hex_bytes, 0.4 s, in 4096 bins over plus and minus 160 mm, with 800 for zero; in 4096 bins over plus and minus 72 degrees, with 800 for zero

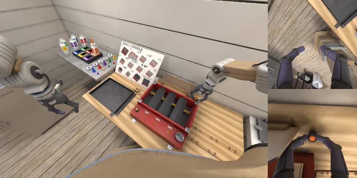R 482 587 385, 0 100 0, 80 0 -60, 24, tips 0 -21 145, 0 20 146. L -314 404 191, 0 100 0, 99 0 15, 45, tips 0 31 146, 0 -30 147. Base. Camera 1455, 0 77 64, 100 0 0

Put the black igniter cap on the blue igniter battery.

8087FB71D800800800ED8800800800800800800800800800800800800A3A800800800800800800800800800
